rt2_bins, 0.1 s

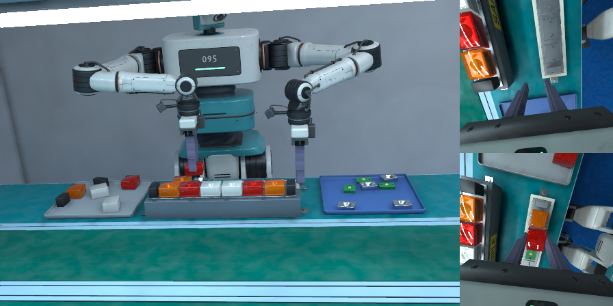R 343 -57 87, 0 -1 -100, -100 0 0, 45. L 419 270 64, 0 -1 -100, -100 5 0, 41. Base. Camera 1877 176 659, -94 -7 -33, -5 100 -7

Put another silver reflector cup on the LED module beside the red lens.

0 129 132 124 128 128 123 185 134 146 127 128 128 128 173 128 128 128
